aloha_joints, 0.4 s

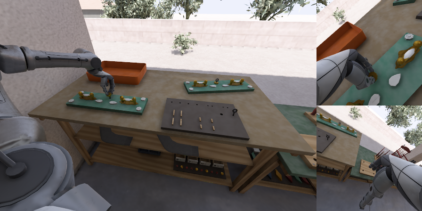R joints 15 136 -14 127 110 -36 35, 502 -450 254, 0 0 -100, 100 0 0, 104, tips 9 -10 133, 25 112 135, 7 113 135, -11 113 131. L joints 79 101 -94 96 103 -48 15, 550 631 58, -22 -10 -97, -97 -9 23, 11, tips 16 -34 134, 26 -63 135, 6 -60 133, -11 -47 60. Torso joints 570. Base. Head 29 39. Camera 129 43 481, 68 38 -63, 49 -87 0
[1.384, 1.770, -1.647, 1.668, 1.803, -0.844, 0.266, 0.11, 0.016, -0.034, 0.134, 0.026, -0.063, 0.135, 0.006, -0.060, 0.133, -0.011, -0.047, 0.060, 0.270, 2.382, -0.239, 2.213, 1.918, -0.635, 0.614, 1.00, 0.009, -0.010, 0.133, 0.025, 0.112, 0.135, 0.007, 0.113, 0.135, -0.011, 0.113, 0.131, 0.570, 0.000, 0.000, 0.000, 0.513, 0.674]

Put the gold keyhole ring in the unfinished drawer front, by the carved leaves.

[1.382, 1.732, -1.642, 1.610, 1.851, -0.905, 0.231, 0.00, 0.019, -0.062, 0.123, 0.023, -0.051, 0.130, 0.006, -0.052, 0.129, -0.011, -0.046, 0.061, 0.272, 2.382, -0.240, 2.214, 1.919, -0.635, 0.613, 1.00, 0.009, -0.010, 0.133, 0.025, 0.112, 0.135, 0.007, 0.113, 0.135, -0.011, 0.113, 0.131, 0.570, 0.000, 0.000, 0.000, 0.511, 0.675]
